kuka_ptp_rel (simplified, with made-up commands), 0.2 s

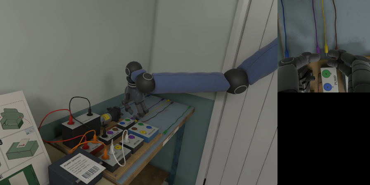R joints 35 14 -31 66 64 -108 169, 876 -334 863, -3 -23 -97, -84 54 -10, 20, tips 0 -22 159, 15 21 160, -15 20 160. Torso joints 933. Base. Camera 742 553 1304, 13 -94 -33, -98 -16 8

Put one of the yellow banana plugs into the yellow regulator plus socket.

PTP_REL {A1 0.18, A2 -1.13, A3 1.40, A4 -1.90, A5 1.16, A6 1.86, A7 -5.34}
GRIP(19.6)
